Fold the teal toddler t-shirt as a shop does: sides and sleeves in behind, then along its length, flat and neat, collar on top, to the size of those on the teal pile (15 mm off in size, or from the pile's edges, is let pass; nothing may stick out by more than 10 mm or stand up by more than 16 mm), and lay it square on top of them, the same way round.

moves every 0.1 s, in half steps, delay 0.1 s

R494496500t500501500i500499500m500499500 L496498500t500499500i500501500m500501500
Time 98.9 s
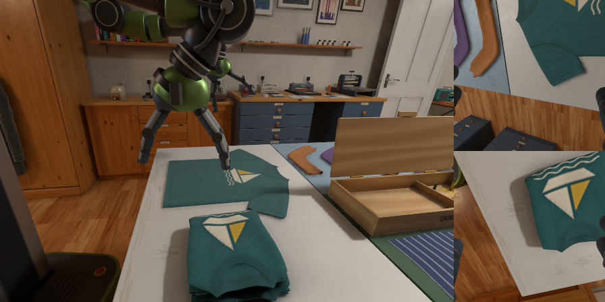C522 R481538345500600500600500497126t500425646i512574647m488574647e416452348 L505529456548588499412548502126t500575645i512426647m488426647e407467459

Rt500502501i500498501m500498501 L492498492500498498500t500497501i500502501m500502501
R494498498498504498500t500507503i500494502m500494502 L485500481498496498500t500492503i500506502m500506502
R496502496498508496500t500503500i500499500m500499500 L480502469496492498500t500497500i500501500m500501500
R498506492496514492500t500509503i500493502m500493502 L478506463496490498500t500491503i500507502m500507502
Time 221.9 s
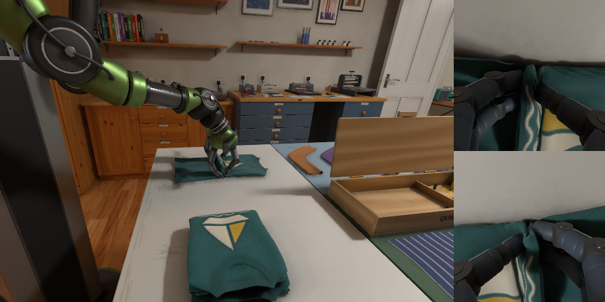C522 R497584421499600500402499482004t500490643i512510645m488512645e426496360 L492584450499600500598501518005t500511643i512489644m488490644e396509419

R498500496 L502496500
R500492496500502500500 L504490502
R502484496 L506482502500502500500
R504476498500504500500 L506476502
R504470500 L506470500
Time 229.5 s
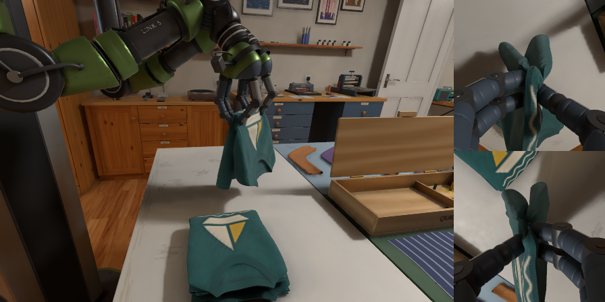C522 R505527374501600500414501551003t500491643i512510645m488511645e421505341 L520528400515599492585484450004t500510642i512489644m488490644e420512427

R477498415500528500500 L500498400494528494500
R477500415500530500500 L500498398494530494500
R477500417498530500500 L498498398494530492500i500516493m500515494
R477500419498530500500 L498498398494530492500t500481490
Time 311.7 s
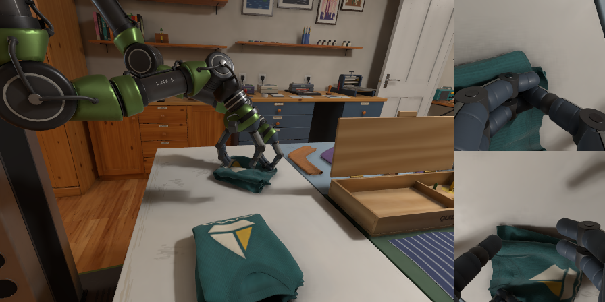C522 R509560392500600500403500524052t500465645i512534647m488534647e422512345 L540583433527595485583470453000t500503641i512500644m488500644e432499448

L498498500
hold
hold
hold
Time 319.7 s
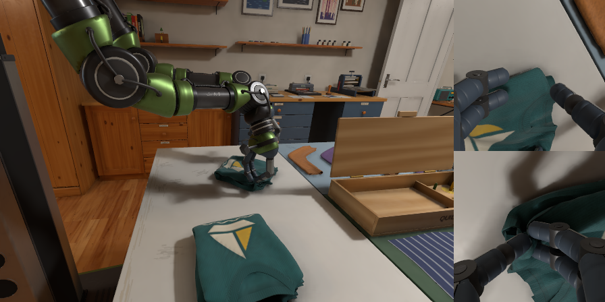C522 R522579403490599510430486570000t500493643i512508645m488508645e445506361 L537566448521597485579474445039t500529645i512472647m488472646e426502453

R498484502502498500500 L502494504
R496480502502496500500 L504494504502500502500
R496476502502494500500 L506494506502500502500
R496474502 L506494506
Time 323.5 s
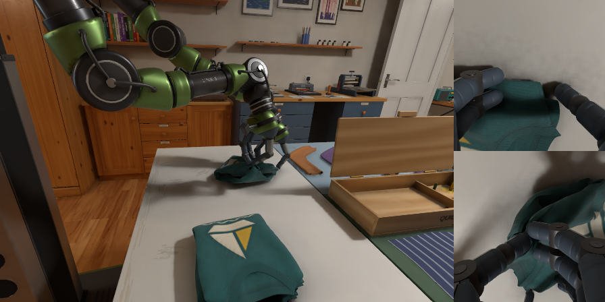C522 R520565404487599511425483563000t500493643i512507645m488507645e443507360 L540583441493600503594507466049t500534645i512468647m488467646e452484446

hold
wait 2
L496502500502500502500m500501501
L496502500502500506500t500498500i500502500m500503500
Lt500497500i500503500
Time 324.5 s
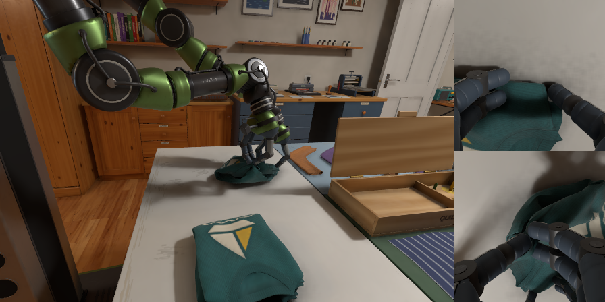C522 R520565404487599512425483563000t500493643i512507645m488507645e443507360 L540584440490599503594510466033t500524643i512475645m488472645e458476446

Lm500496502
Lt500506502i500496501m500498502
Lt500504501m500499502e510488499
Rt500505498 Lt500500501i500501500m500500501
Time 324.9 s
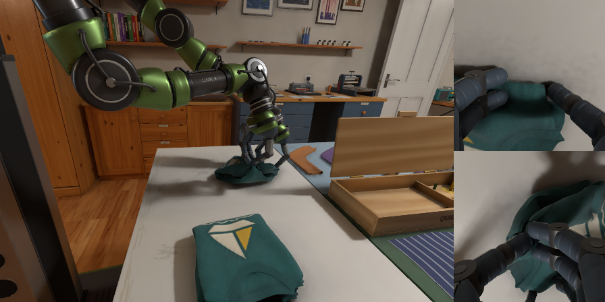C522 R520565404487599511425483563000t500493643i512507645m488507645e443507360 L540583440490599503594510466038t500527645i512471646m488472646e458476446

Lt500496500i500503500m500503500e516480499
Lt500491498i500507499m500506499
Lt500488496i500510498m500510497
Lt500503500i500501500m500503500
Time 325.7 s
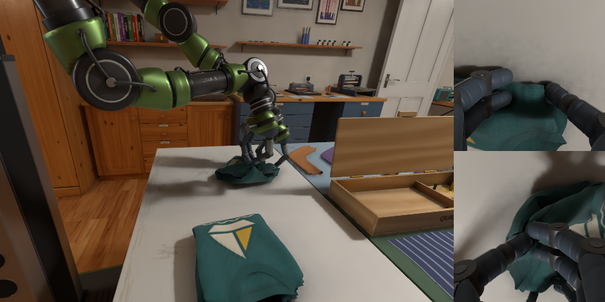C522 R520565404487599511425483563000t500493643i512507645m488507645e443507360 L540583440490599503594510466030t500523645i512476647m488476646e461473446

Lt500489497i500509498m500507498
Lt500493498i500506499m500506499
Lt500497500m500504500
Lt500501501
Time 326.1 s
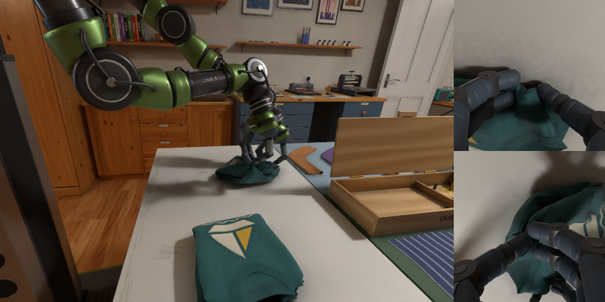C522 R520565405487599511425483563000t500493643i512507645m488507645e443507360 L540584441490599504594511466016t500514643i512484645m488479645e460474446

Li500499501
Lt500501501
Lt500499500i500501500e494508500
Lt500495499i500504499m500506500
Lt500491497i500507498m500509499
L494500500i500507498m500509498
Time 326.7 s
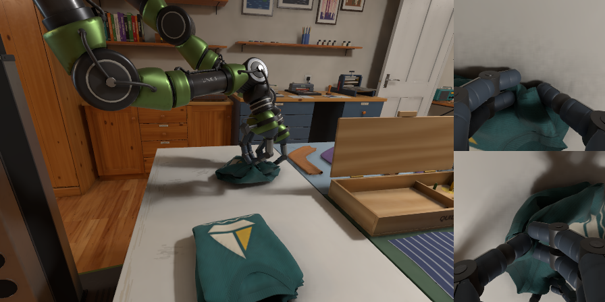C522 R520565404487599511425483563000t500493643i512507645m488507645e443507360 L540584441490599504594511466015t500514644i512484645m488479645e459475446

Lm500507499
Lt500496499i500504499m500507499
hold
Lt500496499i500503500m500506499
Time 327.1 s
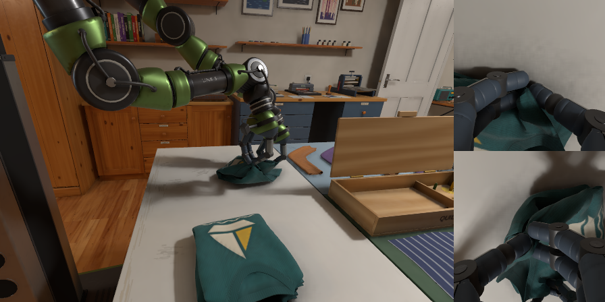C522 R520565404487599511425483563000t500493643i512507645m488507645e443507360 L540584441490599504594511466001t500507642i512492643m488486645e459475446

Lt500496499i500503500m500507499
L494502500t500496499
Li500503499
Lt500495498i500503499m500507498
Lm500508498
Li500503499
hold
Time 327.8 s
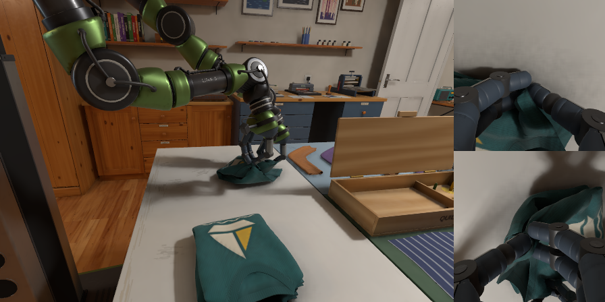C522 R520565405487599511425483563000t500493643i512507645m488507645e443507360 L540584441490599503594510466000t500505642i512493644m488486645e459475446

L494502500502498500500
Li500503499
hold
L494502500500500500500
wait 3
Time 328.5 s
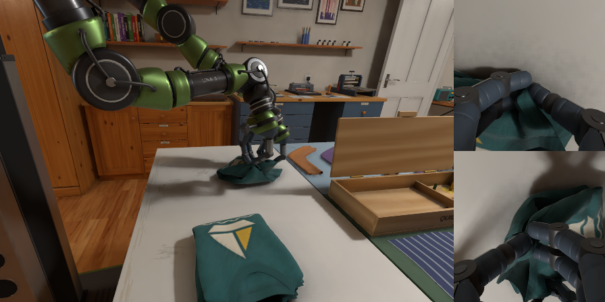C522 R520565405487599511425483563000t500493643i512507645m488507645e443507360 L540584441490599504594511467000t500505642i512493644m488487645e460474445

L496496500e472536502
L494488500500502498500e452560503
L492482502e440570504
L490472503i500503499e446556505
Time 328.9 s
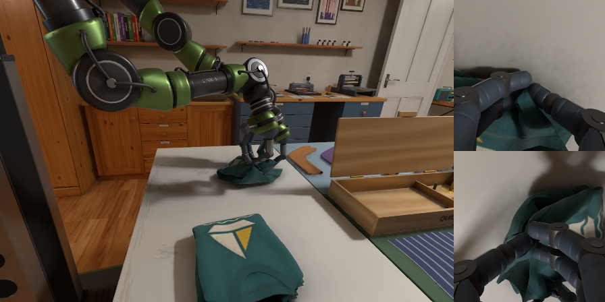C522 R520565404487599511425483563000t500493643i512507645m488507645e443507360 L540583440490599504593511466000t500506642i512494644m488487645e456479446

L488468503498502498500e454544505
L486462503e458536504
L486462505498502498500e462530506
L486462505500502498500e466526504
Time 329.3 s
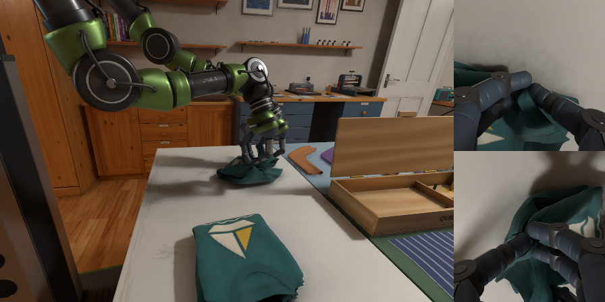C522 R520565404487599511425483563000t500493643i512507645m488507645e443507360 L539577441491600503593509465000t500506642i512494644m488487645e447489446

L486462507500502496500e468524504
L484462507
L484464507500502498500i500503499
L484468505
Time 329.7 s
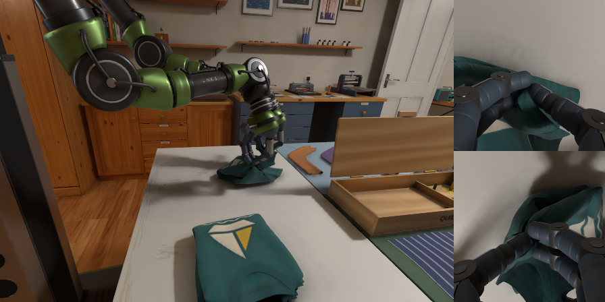C522 R520565405487599511425483563000t500493643i512507645m488507645e443507360 L536571442493600503593508464000t500506642i512494644m488487645e440494447

L486472505498502498500m500507498
L486478505
L490484503
Lt500494498
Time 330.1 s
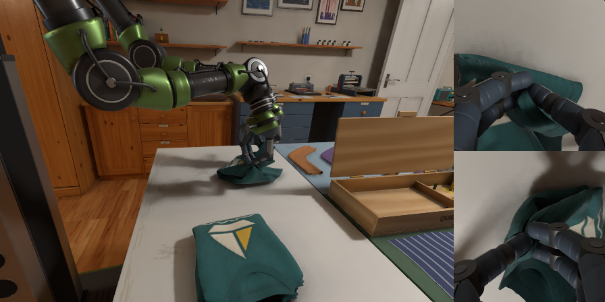C522 R520565405487599511425483563000t500493643i512507645m488507645e443507360 L534566443494600502593506463000t500506642i512494644m488488646e436497447

hold
L498498500m500508497
Li500504498
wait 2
Ri500497499
Rt500501500i500500501m500499500
Rt500493502i500506501m500505501
Rt500491503i500507502m500507502
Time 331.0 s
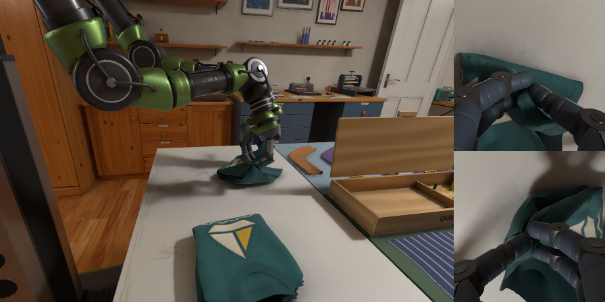C522 R520565405487599511425483563000t500493643i512508645m488508645e443507360 L534566443494600502593506463000t500505642i512494644m488487646e435497447

Rt500491502i500507501m500508501
Rt500496501i500504501m500504501
Rt500496500i500505500m500505500
Rt500497500
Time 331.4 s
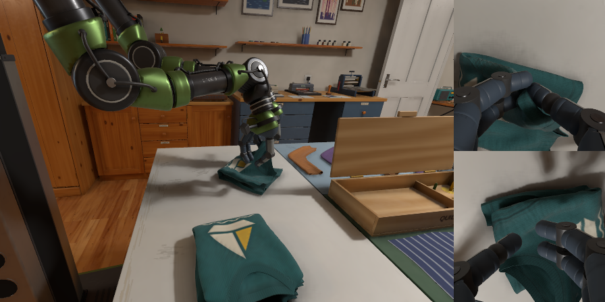C522 R520565405487599511425483563014t500484646i512515647m488515647e443507360 L534566443494600502593506463000t500505642i512494644m488487646e435497447

hold
Ri500501500m500501500
Rt500496500i500504500m500504500
hold
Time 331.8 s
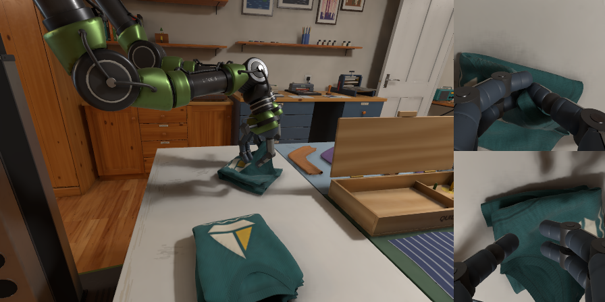C522 R520565405487599511425483563020t500481646i512518646m488518647e443507360 L534566443494600502593506463000t500505642i512494644m488487646e435497447

Ri500503500m500503500
hold
Rt500497500i500504500m500504500
Rt500497500i500503500
hold
Rm500501500
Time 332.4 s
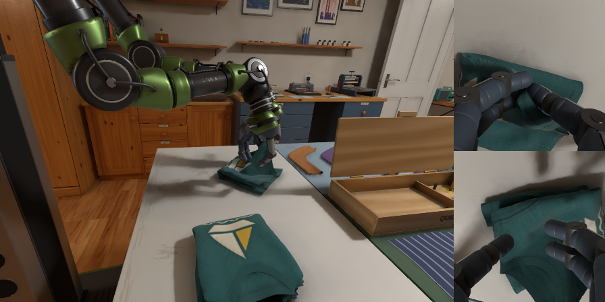C522 R520565405487599511425483563031t500476646i512523647m488524647e443507360 L534566443494600502593506463000t500505642i512494644m488487646e435497447

R500498498t500499500i500501500
R504496496
R508494494t500498500i500502500m500501500 L496494500
R510494491t500499500 L492484502500502500500
R512494491t500498500i500502500m500502500 L486476507500502498500
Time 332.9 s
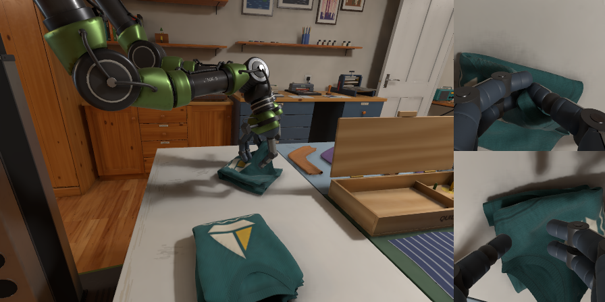C522 R521564404487599511425483563034t500474646i512525647m488525647e443507360 L534566443494600502593506463000t500505642i512494644m488487646e435497447

R513492489498500498500 L481470509500502496500
R515492489t500498500i500502500m500502500 L475468512498502496500
R517494489 L469468514498502494500
R517496489t500498500i500502500m500503500 L465466516498502494500
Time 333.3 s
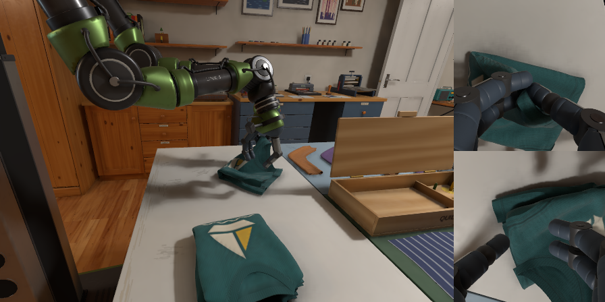C522 R523563402488599511424484563038t500472646i512527647m488527647e444506360 L531561444496600502592505462000t500505642i512494644m488487646e431500448

R519496489m500502500 L459468516498502494500
R519496491498500498500t500498500i500502500m500502500 L457468519498502494500
R519498491 L455472519498502494500
R518500493t500498500i500502500m500502500 L453476519498502494500
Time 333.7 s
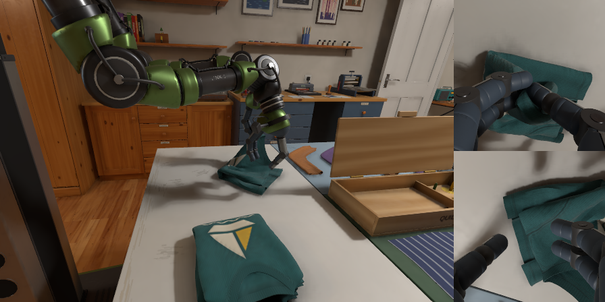C522 R527563401488599510424484563042t500470646i512529647m488529647e447505360 L525556447500600501592501461000t500505642i512494644m488488646e422504449

R516502493 L453480519498502494500
R516502493 L455484521498500494500i500504499
R514500493500498498500i500501500 L459488518498500494500
R512502495 L463492516498500496500
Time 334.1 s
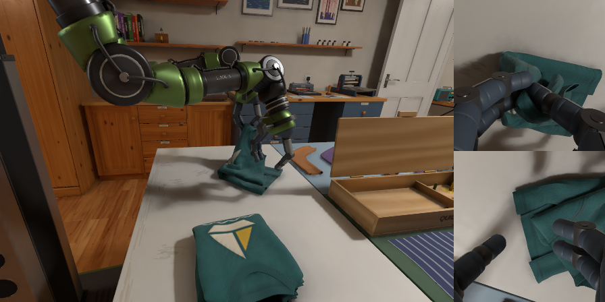C522 R530563400488599510424485564045t500468646i512530647m488530647e449505361 L517552451504600499592496460000t500505642i512494644m488488646e413507450

R510502495 L467494514498502496500
R508502498498500500500 L475494510
hold
L494498502
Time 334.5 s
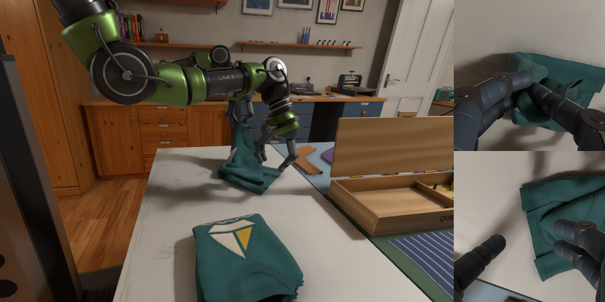C522 R533564399489599509424485563046t500468646i512531647m488531647e450504361 L512551453506600498591493460000t500505642i512495644m488488646e407509450

hold
hold
hold
hold
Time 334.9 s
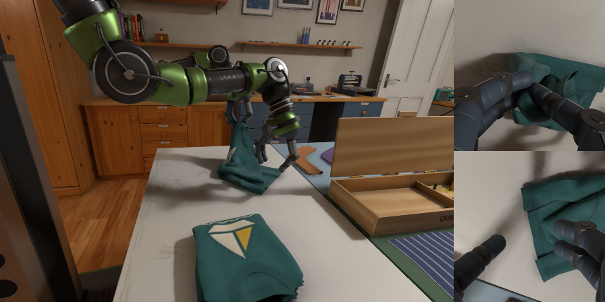C522 R533564399489599509424486563046t500468646i512531647m488531647e451504361 L511551453506600498591493459000t500505642i512495644m488488646e407509450

hold
hold
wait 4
R496500506500494500500 L492498500498500498500
R497500514502488500500t500499500i500501500m500501500 L486498503
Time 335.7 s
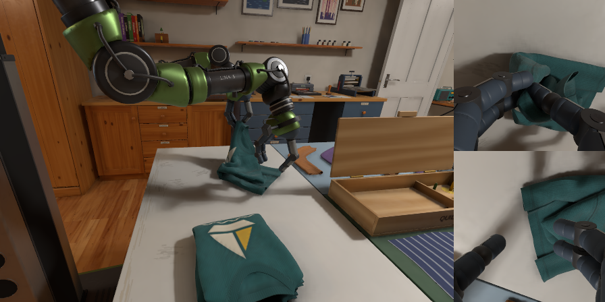C522 R533564399489599509424486563046t500468646i512531647m488531647e451504361 L511551453506600498591493459000t500505642i512495644m488488646e407509450

R495500524502482502500 L480498505498498496500
R496500530502478502500 L478496507498498494500
R496502534502474504500t500499500m500501500 L477498509498500494500
R494502538502470504500t500499500i500501500m500501500 L475498510498500494500
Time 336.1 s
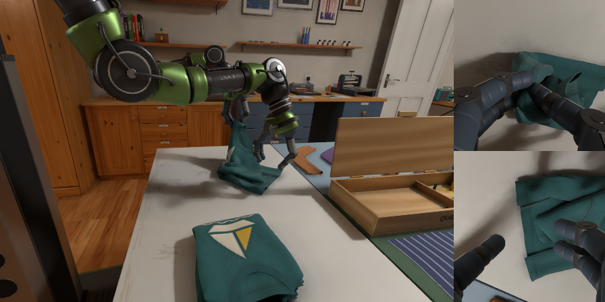C522 R532564403487599508417484554047t500468646i512532647m488531647e451503363 L508551454509600496591490460000t500505642i512495644m488488646e403510450

R494502540502468504500 L473500512498500494500
R494502542502466504500t500498500i500502500m500502500 L471500512498500494500
R494502542502466504500t500499500i500501500 L469500512498500494500
R494502542502466504500t500499500i500501500 L469502512496500494500
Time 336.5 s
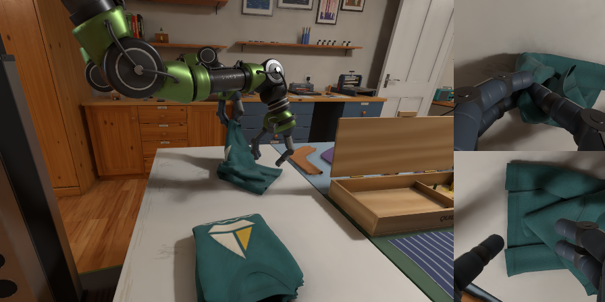C522 R532565410482598506409481537049t500466646i512533647m488533647e453502365 L504551456512599495591487460000t500505642i512495644m488488646e398511450

R494504540502468504500t500499500i500501500 L469504512496500494500
R494502540502468504500m500501500 L473504512498500494500
R494502538502470504500 L475506510498500494500
R494502534502474504500 L477506509498500494500
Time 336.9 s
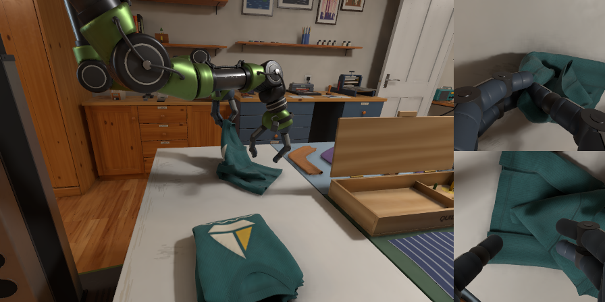C522 R531566418479598503404479518051t500465646i512533647m488534647e455500368 L499552459516598493590483460000t500505642i512495644m488488646e391512449

R498502528502478504500 L478506507
R497500524502482502500 L482502507500500496500
R497500514502488502500 L488502505
hold
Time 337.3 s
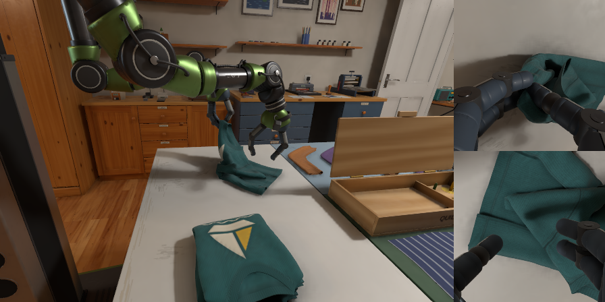C522 R530566423477597501403477505051t500465646i512534647m488534647e457498371 L496553460518598492590480461000t500505642i512495644m488488646e387512448

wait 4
L498498498
R498498498
hold
hold
hold
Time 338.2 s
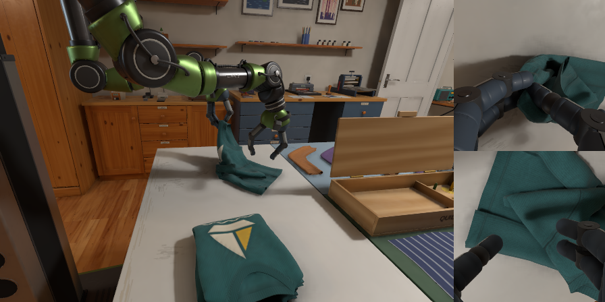C522 R530566423476597501403476503051t500465646i512534647m488534647e457498372 L495553460519598492590480461000t500505642i512495644m488488646e386512448

R496500496500496500500t500501500i500499500m500499500
R494504496500494502500
R492508494500490502500
R492510494500488504500
R492514494500486504500
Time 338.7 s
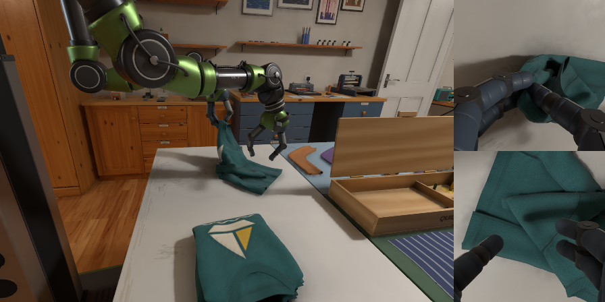C522 R529567423475597500403475499050t500466646i512533647m488533647e457498371 L495553460519598492590480461000t500505642i512495644m488488646e386512448

R492516494498486504500
R492518494498486504500
R492520494498484506500
R494520494500484506500
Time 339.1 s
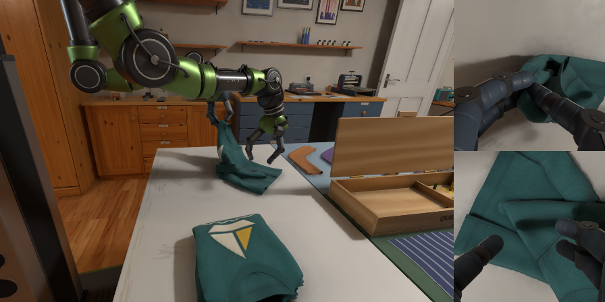C522 R528570422472596497404472491050t500466646i512533647m488533647e457498371 L495553460519598492590480461000t500505642i512495644m488488646e386512448

R494522496500484506500
R494524496500484504500
R494524496500486504500
R496522496500486504500
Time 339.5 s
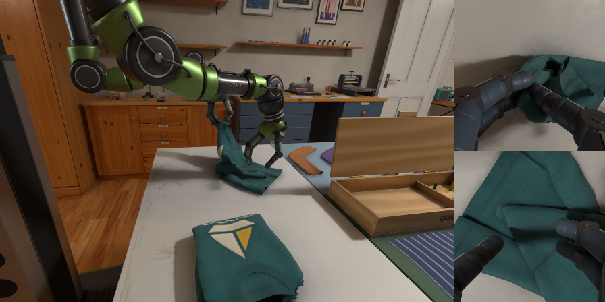C522 R527575421470595494407469482050t500466646i512533647m488533647e459497372 L495553460519598492590480461000t500505642i512495644m488488646e386512448

R498520498500488504500
R498518500500488504500
R498516500500490502500t500501500m500499500
R496510498i500499500
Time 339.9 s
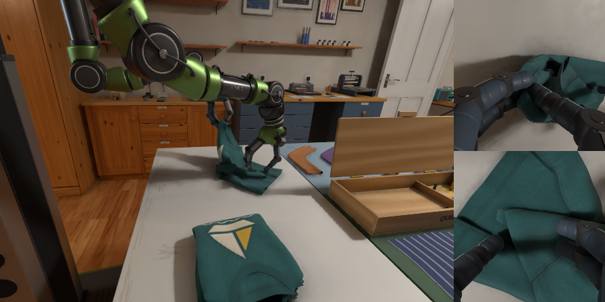C522 R527578421468594491409466475050t500466646i512533647m488533647e461495373 L495553460519598492590480461000t500505642i512495644m488488646e386512448

R494504496500498500500t500504500i500496500m500496500
Rt500503499i500497499m500497499
R492500496t500503500i500497500m500497500
Rt500502500
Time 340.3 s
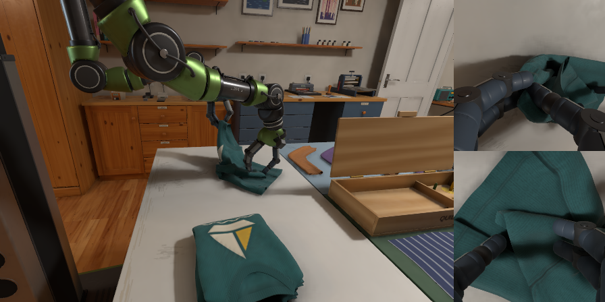C522 R526580421468594491410466473044t500469645i512530646m488530646e461495373 L495553460519598492590480461000t500505642i512495644m488488646e386512448

R492500496t500505499i500496500m500496500
R492500498t500505500i500495500m500495500
R492500496i500495500m500495500
Rt500503500i500498500
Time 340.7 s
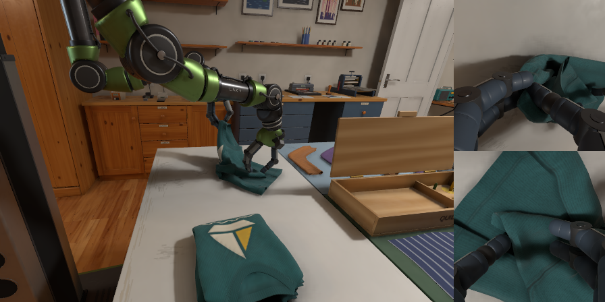C522 R525580421468594491410466473035t500474645i512526646m488526647e460496373 L495553460519598492590480461000t500505642i512495644m488488646e386512448

Rt500501500i500499500
Rt500503499i500497499m500497499
Rt500502500i500497500m500497500
Ri500498500m500498500
Rt500501501i500498501
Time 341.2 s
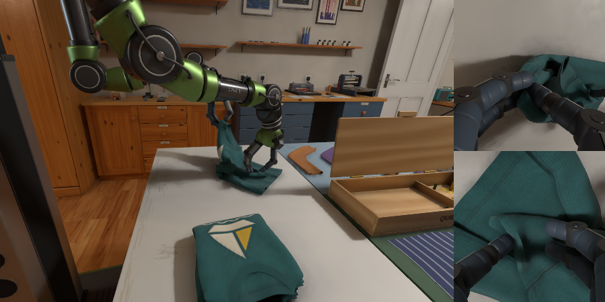C522 R525580420468594491410466473028t500477645i512522646m488522646e460496372 L495553460519598492590480461000t500505642i512495644m488488646e386512448

Rt500502500i500498500m500498500
Rt500502500i500497500m500497500
Rt500502500m500498500
Rt500506498i500495499m500496499
Rt500501500i500499500m500499500
Rt500504499i500496499m500496499
Rt500498501i500501500m500501500
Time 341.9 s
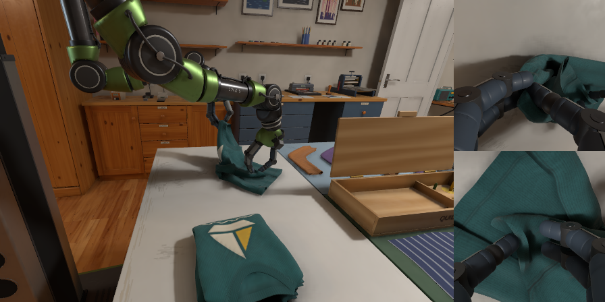C522 R525580420468594491410466473018t500482644i512517646m488517646e460496372 L495553460519598492590480461000t500505642i512495644m488488646e386512448

Rt500502500i500498500m500498500
Rt500501501i500499501m500499501
Rt500502500i500499500m500499500
Rt500500501m500499501
Rt500503499i500498499m500498499
Rt500502500i500498500m500498500
Rt500502499i500499500
Rt500505498i500496499m500496499
Rt500501500i500501500m500499500
Rt500503499i500498499m500498499
Rt500498502i500500501m500500501
Rt500501500i500499500m500499500
Rt500500501i500499501m500499501
Ri500500501
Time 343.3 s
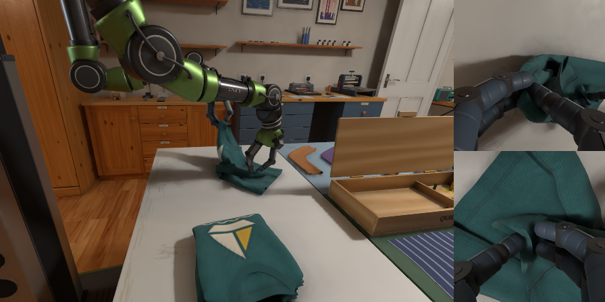C522 R525580420468594491410466473009t500487645i512513646m488513646e460496372 L495553460519598492590480461000t500505642i512495644m488488646e386512448

Rt500504499i500497499m500497499
Rt500500501i500499500m500499500
Rt500504499i500497499m500496499
Rt500507497i500494498m500494498
Rt500509496i500493498m500492498
Rt500507497i500494498m500494498
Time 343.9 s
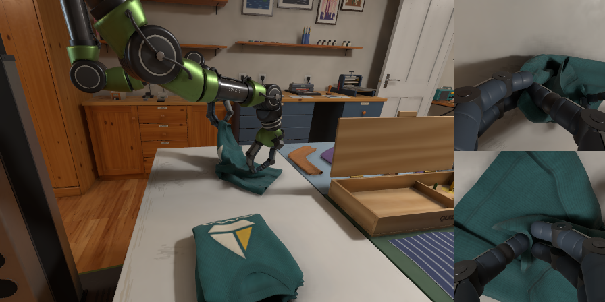C522 R525580420468594491410466473000t500493643i512509645m488508645e460496372 L495553460519598492590480461000t500505642i512495644m488488646e386512448

hold
Rt500505498i500496499m500495498
hold
hold
Ri500495498
hold
Rt500506497
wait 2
R498490500t500506498 L498498498498500498500
R496480498500502498500
R496470498500502496500 L496498500498500496500
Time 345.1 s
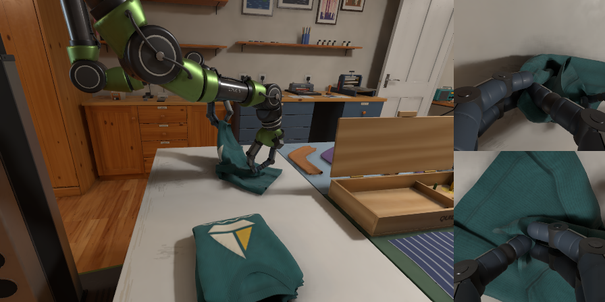C522 R525579421468594491410466473000t500494643i512507645m488506645e460496372 L495553460519598491590479461000t500505642i512495644m488488646e386512448

R494466498502502494500
R490462499502502494500 L494500502500502496500
R488458499502502494500 L494500502500502496500
R484454497502504494500 L492500504498502496500
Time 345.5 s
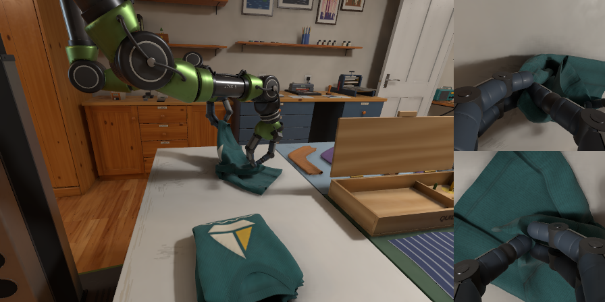C522 R524573420471595492408470474000t500494643i512507645m488507645e456499370 L495553460521597491589477460000t500505642i512495644m488488646e385512447

R482452497502504494500 L492500504498500496500
R476452497502504494500 L490502505498500496500
R474450498502502494500 L490502505498502496500
R468452498502502492500 L488502505498502496500
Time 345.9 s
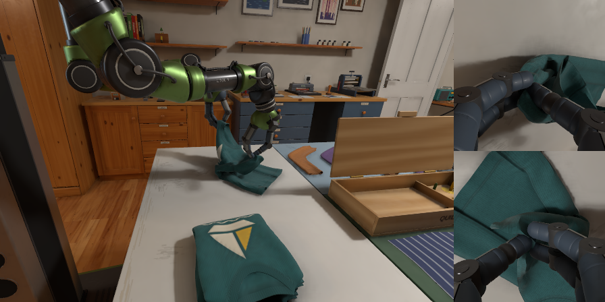C522 R521565420474596493407473476000t500494643i512507645m488507645e451502367 L494553461523597489588474460000t500505642i512495644m488488646e384512447

R464452496502504492500 L488504507498502496500
R458454496502504492500 L486504507500502494500
R454454497502504492500 L486506507
R450458497502504492500 L486506507498502496500
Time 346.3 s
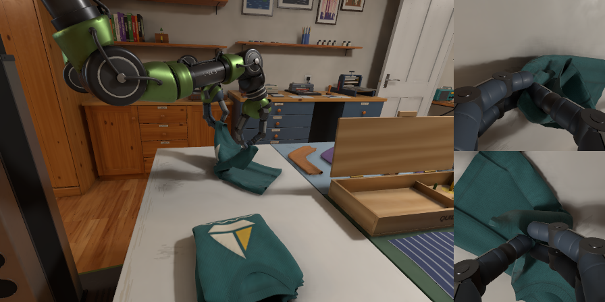C522 R515557420479598495405479478000t500494643i512507645m488507645e444505364 L492554463526596488587472459000t500505642i512495644m488488646e382512446

R448462497502504494500 L486506507498500496500
R446468495502504494500 L486508507498502494500
R446472495502502494500 L484510509m500508497
R446476495502502492500 L484510509498502496500
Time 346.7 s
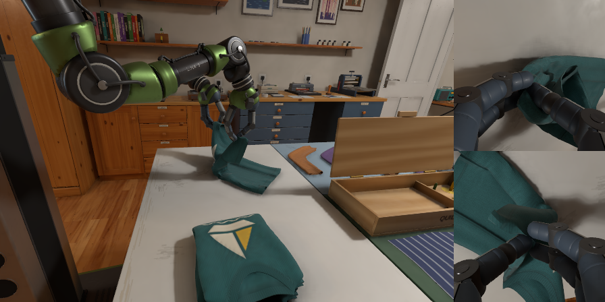C522 R506551419484599497403484480000t500494643i512507645m488507645e437508360 L490556464528595486586469459000t500505642i512495644m488488646e380512445

R446480495502502492500 L486510507498500496500
R446484495500504494500 L486508507498500496500
R448488495500504496500 L488508507498500496500
R454492495500504496500 L488508507
